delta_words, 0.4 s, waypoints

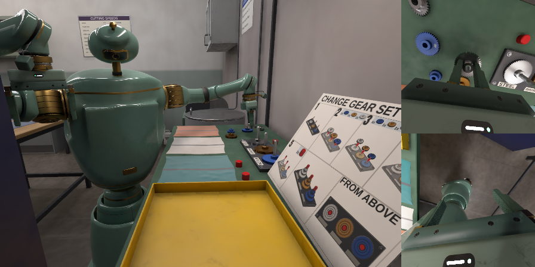R -401 102 556, 0 100 0, -81 0 -58, 110. L 260 247 1116, 10 99 1, 4 0 -100, 25. Base. Camera 322, 0 26 97, 100 1 0

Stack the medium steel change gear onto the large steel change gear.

R right 0 L up 53 near 37 close 12 B500500500
